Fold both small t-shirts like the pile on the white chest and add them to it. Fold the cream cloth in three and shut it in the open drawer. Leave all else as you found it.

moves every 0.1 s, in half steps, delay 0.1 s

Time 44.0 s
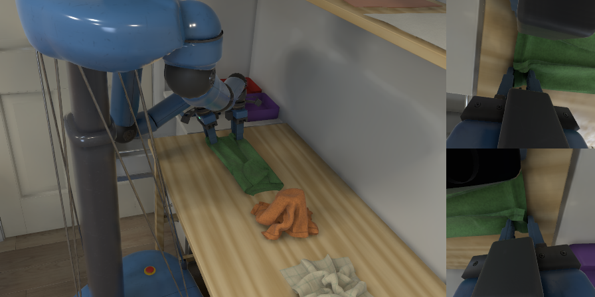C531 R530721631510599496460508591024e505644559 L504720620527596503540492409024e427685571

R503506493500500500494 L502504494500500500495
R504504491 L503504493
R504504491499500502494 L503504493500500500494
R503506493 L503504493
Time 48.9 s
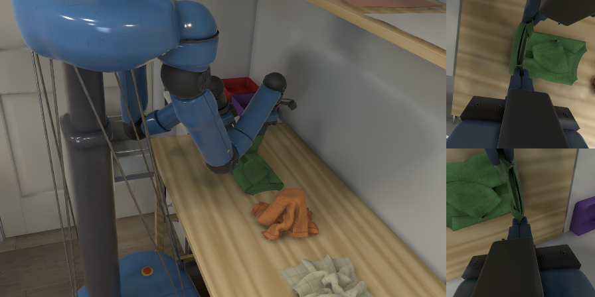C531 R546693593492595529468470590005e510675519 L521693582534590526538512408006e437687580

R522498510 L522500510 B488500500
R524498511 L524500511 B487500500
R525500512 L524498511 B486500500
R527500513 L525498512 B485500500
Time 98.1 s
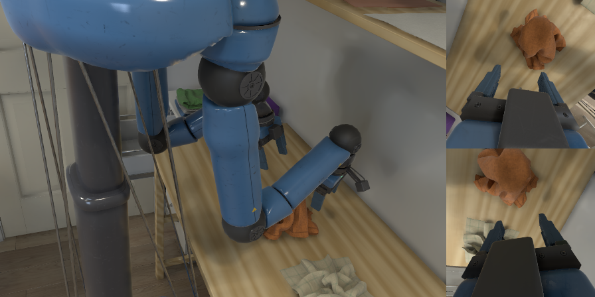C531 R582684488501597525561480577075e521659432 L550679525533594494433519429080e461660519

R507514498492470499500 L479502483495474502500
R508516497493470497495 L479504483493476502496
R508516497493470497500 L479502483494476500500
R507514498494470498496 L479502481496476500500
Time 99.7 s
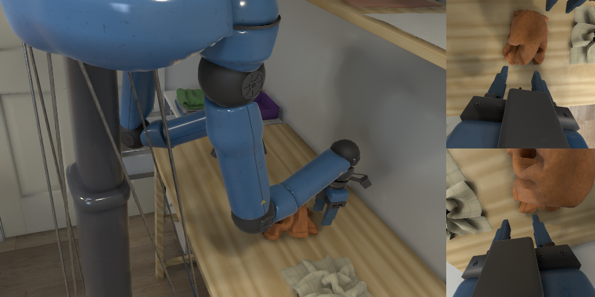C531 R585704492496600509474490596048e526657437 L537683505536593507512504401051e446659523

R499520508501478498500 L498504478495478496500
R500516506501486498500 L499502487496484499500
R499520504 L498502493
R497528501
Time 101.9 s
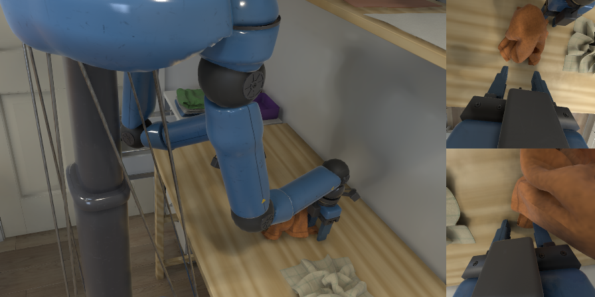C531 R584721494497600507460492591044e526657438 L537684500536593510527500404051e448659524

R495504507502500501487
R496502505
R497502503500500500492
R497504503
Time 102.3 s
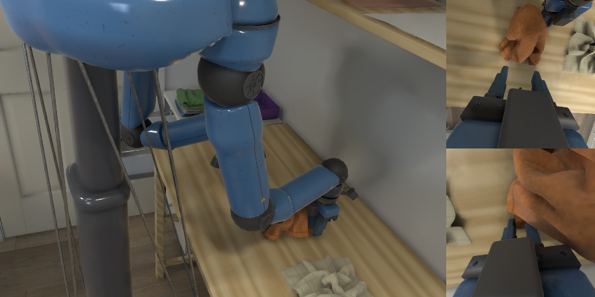C531 R584721496497600508460491591017e526657439 L536684501536593510527500404051e448659524

R499504504499500502495
R498504506
R496504505498502499494
R495504507498502499495
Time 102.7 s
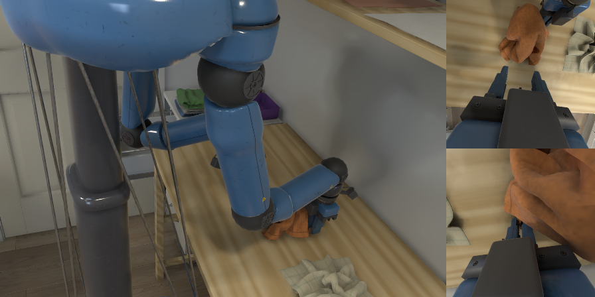C531 R583721497496600508460491591005e526656439 L536684500536593510527500404051e448659524

R496504505500500500500
hold
hold
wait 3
R504492500
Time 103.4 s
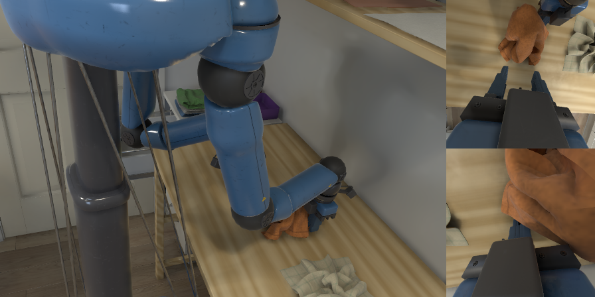C531 R583721498497600508460491591003e526656440 L537684500536593510527500404051e448659524

R509480499501500498500
R516464497502500494500
R520454497502500494500
R522450498502500494500
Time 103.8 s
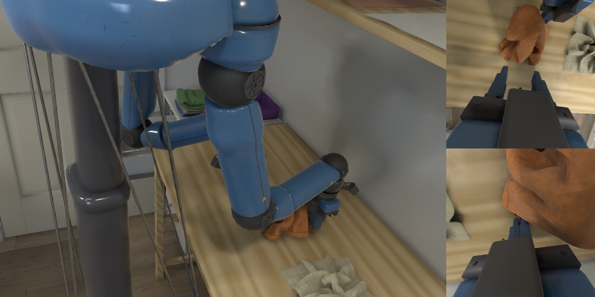C531 R585717498498600509460491591003e526656439 L537684500536593510527500404051e448659524

R522450500502500494500
R522452500502502494500
R525454501502502494500
R527456502502500494500
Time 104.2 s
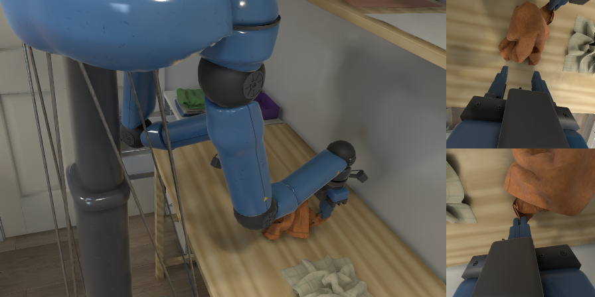C531 R589706498503599511460491591003e527656440 L537684500536593510527500404051e448659524

R529458502501500496500
R533458504501500496500
R535458505501500496500
R534460506501500496500
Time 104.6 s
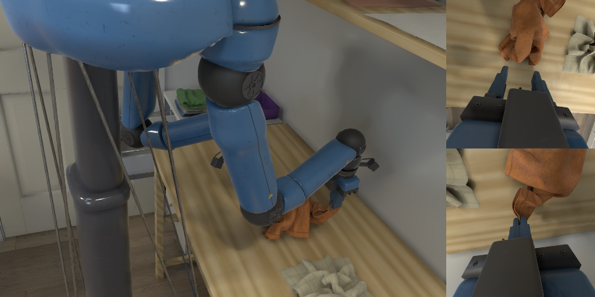C531 R596696498506599512460491591003e531654442 L537684500536593510527500404051e448659524

R534462506
R526470505501500498500
R518480503501500498500
R508490501
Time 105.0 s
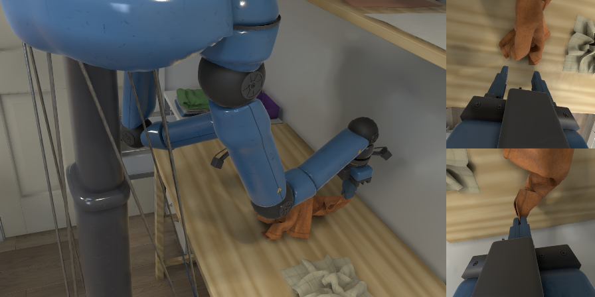C531 R603688499508599513460491591003e537652445 L537684500536593510527500404051e448659524

R502496501
hold
hold
hold
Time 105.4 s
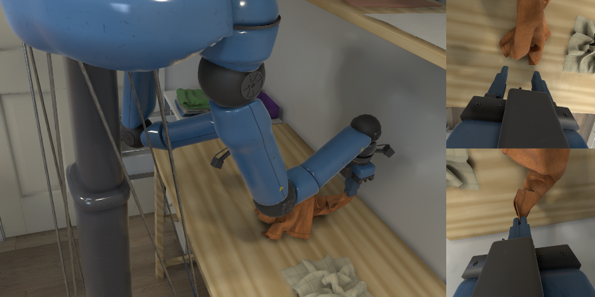C531 R605687500509599513460491591003e538651446 L537684500536593510527500404051e448659524

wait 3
R497512507 L498500506500502500500
R493526519 L494500511500506500500
R489540528 L492498516500508500500
R489548534 L490498520500510500500
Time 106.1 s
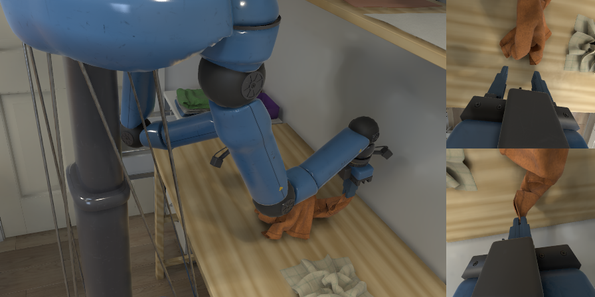C531 R604690502509599513460491591003e538651446 L536684502536593509525500403051e446659524

R488552538 L490500522500510500500
R488552538 L490500522500510500500
R488550536 L490500522500512500500
R488548536 L488500521500512500500
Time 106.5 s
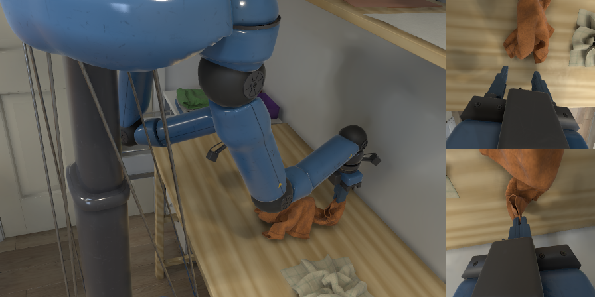C531 R601701510509599513460492591003e537651449 L534684506537593506517500401051e441658524

R489538528 L490500515500508500500
R493526519501500498527 L494498511500504500500
R496512509 L498498506
hold
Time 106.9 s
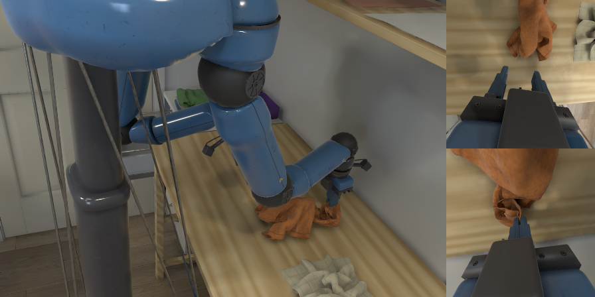C531 R599710516509599513460492591003e537649452 L532684510537593504510500401051e437657524

hold
hold
hold
R500500500500500500510
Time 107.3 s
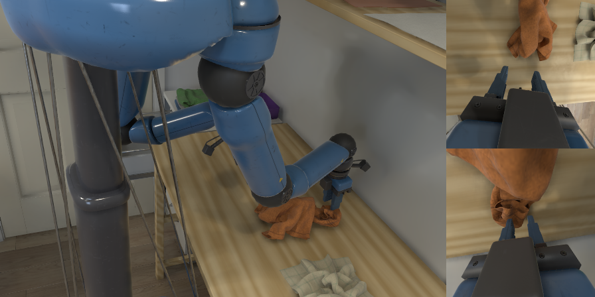C531 R599710516510599513460492591030e537649452 L532684510537593504510500401051e437657524

R501496496
R503490493500502500500 L500500500500502500500
R505482482499508502500 L497500503501508498500
R507474471497516501503 L495500509501514498500
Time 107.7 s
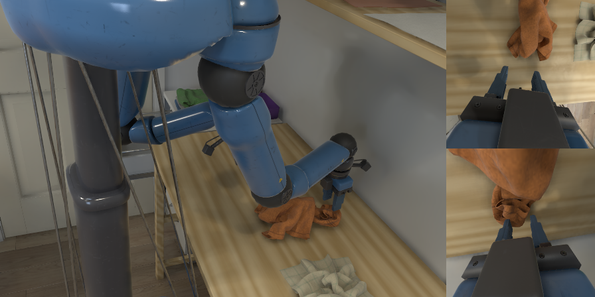C531 R599709516510599513460492591040e537650452 L532684510537593504510500400051e437657524

R508464456497526501500 L492500514500522500500
R507456447495532502500 L489500517500526500500
R503458446494534504500 L489498517500528500500
R495466451496536505500 L490498515500526500497
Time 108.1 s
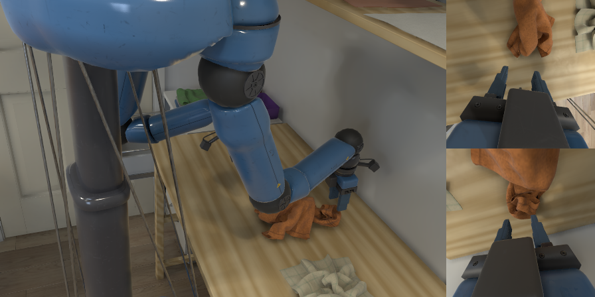C531 R601702507510599509478493597043e536651448 L530684513538593498494500400051e433656521

R480480458499536504500 L493502512502522501500
R469488463500534504500 L495502509503518499497
R463496467502534505500 L495502509503516499497
R461498468502534505500 L495502509502516501500
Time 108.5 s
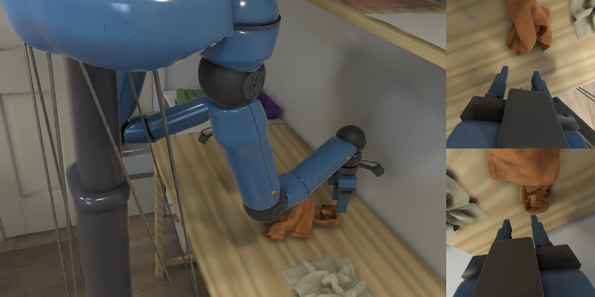C531 R597696497509599506505494600043e532654443 L529684516537593492477501403048e431656518

R458498469502534505500 L496502509500516500500
R458498469502534505500 L496500509501516498500
R458498469502534505500 L496502509503516499500
R458498469502534505500 L495502507503516499500
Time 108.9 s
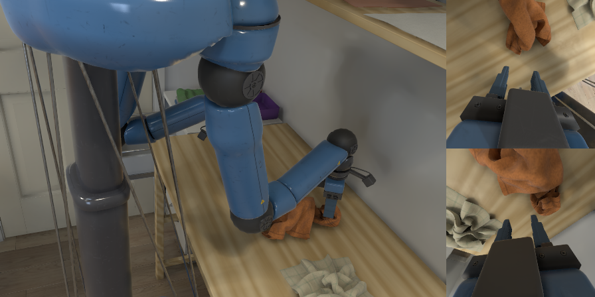C531 R588696490507600506532492594043e524657437 L528684518536592488464502407048e431656515

R459500472503536503500 L495502507502518501500
R458500475503536503500 L496502509502518501500
R456504486502534505500 L499502508503516499500
R455508494500534504500 L498502506503516499500
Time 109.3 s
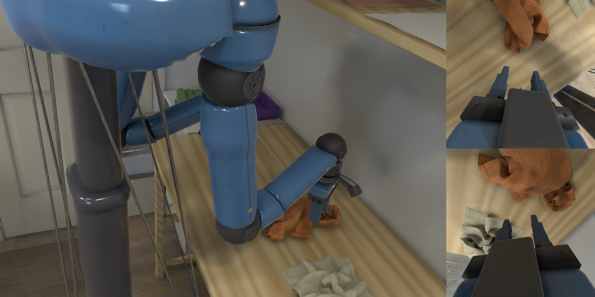C531 R578696484506600507557491582043e516659430 L527685520534593485452503412048e433656513

R453510499499534502500 L497504507502516501500
R452512503497534501500 L499504508504516501500
R451512505497534501500 L500504506504516500500
R449512504499536502500 L500504506503516499497
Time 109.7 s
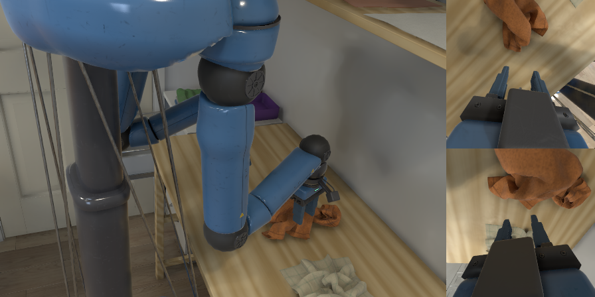C531 R568698483506600505576492564043e510660426 L526686521532593482441505419048e434656512

R451512505499536502500 L500504506503516499497
R451512505499534502500 L500504506504516500497
R450512507499534502500 L500504506504516501500
R453512506499534502500 L500504506502516501500
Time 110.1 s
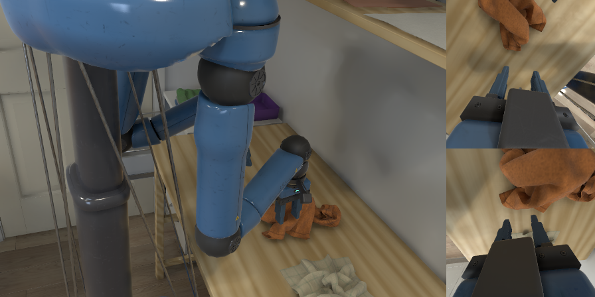C531 R557701484506600502591494541043e506660421 L526687523531593481432508428048e436657511

R463510503501528503500 L500502504503512499500
R473506503501518503500 L499500504503508499500
R487502501500508500500 L499500502
R496500500500502500500 L500500500500502500500
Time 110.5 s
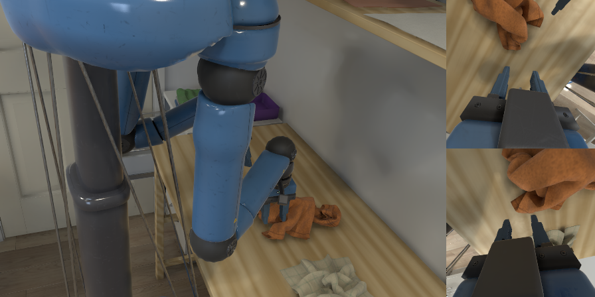C531 R548703485505600501598495521043e504660418 L526688524529594480425509435045e437657511

hold
R502500501
R502502501
R499510502499500502500
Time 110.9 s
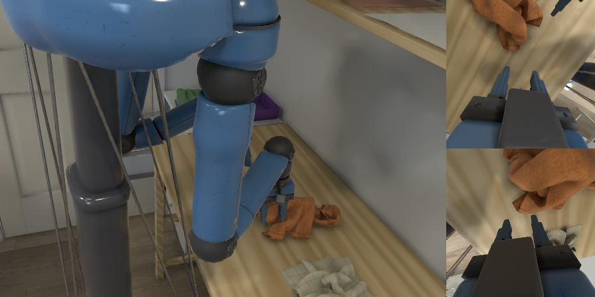C531 R548703486505600501598495520043e504660418 L526688524529594479424509435045e438657511

R499520504
R500532506499500504500
R501540509500500504500
R499542508500500504500
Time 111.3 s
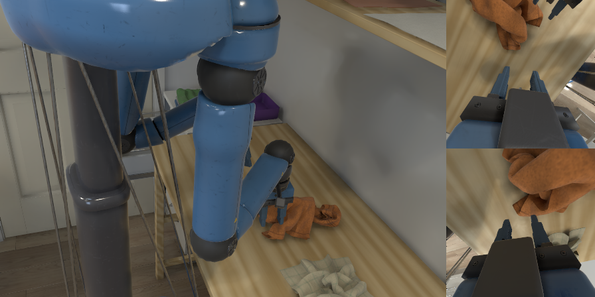C531 R548708486503600500598497520043e505660419 L526688524529594479424509435045e438657511

R500540506
R499532502
R500524500
R500516500
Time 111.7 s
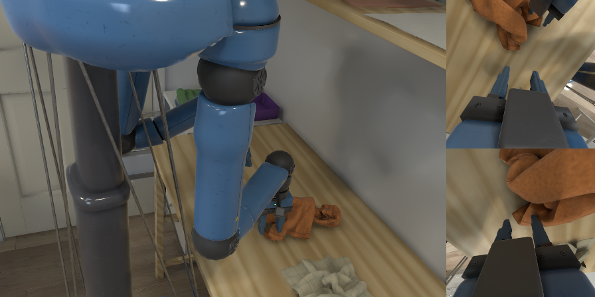C531 R548716488501600500598499520043e505660420 L526688524529594479424509435045e438657511

R500512500
R500512500
R498512499
hold
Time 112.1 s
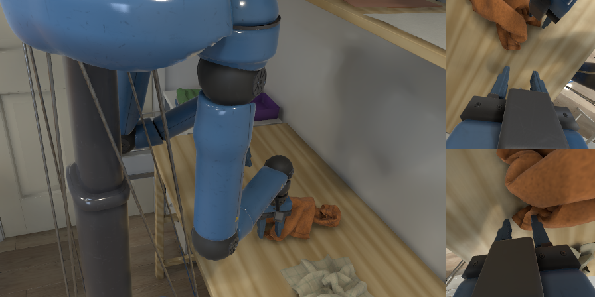C531 R548720488501600501598499520043e505660420 L526688524529594479424509435045e438657511

hold
R500500500
hold
R500500500500500500496
R503500499
R504500500500500500490
R506500502
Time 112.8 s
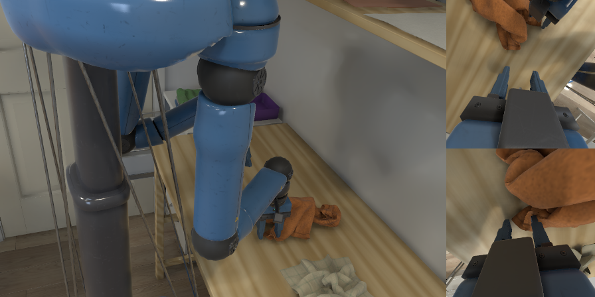C531 R548720488502600501598498520043e505660419 L526688524529594479424509435045e438657511

R506500502500500500493
R504500501
R504500501500500500496
R506500500
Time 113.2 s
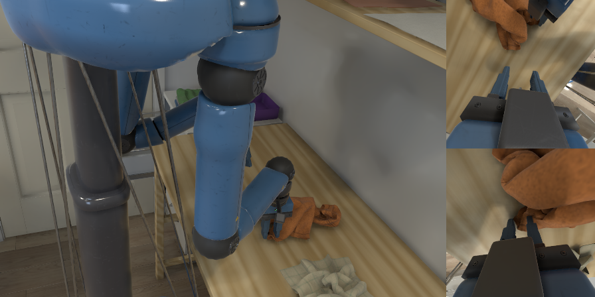C531 R549720488502600501598498520026e505660420 L526688524529594479424509435045e438657511

R506500500500500500494
R506500502
R506500502500500500495
R506500500
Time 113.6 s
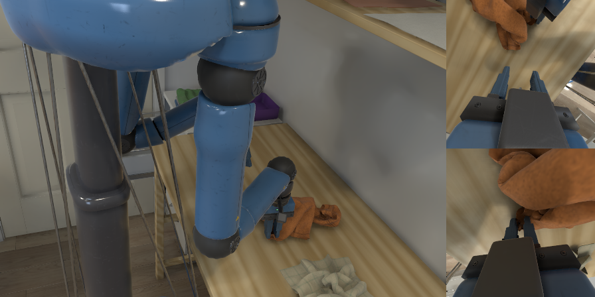C531 R550720488502600501598498520016e506660421 L526688524529594479424509435045e438657511

R504500500500500500494
R506500502500500500494
R506502502
hold
